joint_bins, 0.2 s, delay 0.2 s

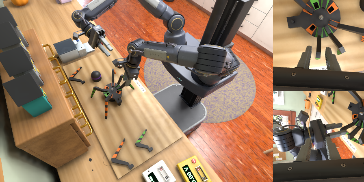R joints 20 44 21 65 -147 -92 -31, 542 -125 241, -22 91 -35, 30 -28 -91, 32. L joints -4 51 44 92 -66 64 -122, 512 -18 97, 26 -6 -96, -23 -97 0, 30. Torso joints 514. Base. Camera 769 497 821, -31 -49 -82, -85 53 0

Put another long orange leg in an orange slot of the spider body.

119 132 128 128 131 137 131 74 135 116 120 128 120 123 138 70 128 128 128 128
